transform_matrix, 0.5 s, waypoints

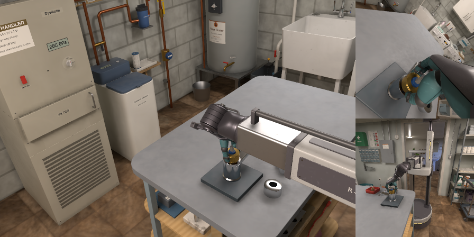R 682 -14 999, -5 -1 -100, 30 -95 0, 46, tips 14 16 122, 24 77 123, 6 77 123, -8 29 65, -17 31 57. Camera 75 590 1678, 71 -47 -53, -59 -80 -9
matrix: 0.952 0.300 -0.055 0.682 0.300 -0.954 -0.012 -0.014 -0.056 -0.005 -0.998 0.999; gripper: 0.046; thumb: 0.014 0.016 0.122; index: 0.024 0.077 0.123; middle: 0.006 0.077 0.123; ring: -0.008 0.029 0.065; little: -0.017 0.031 0.057

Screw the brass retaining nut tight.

matrix: 0.867 0.495 -0.064 0.682 0.494 -0.869 -0.031 -0.014 -0.070 -0.005 -0.998 0.999; gripper: 0.053; thumb: 0.016 0.014 0.122; index: 0.024 0.082 0.123; middle: 0.006 0.081 0.123; ring: -0.008 0.029 0.064
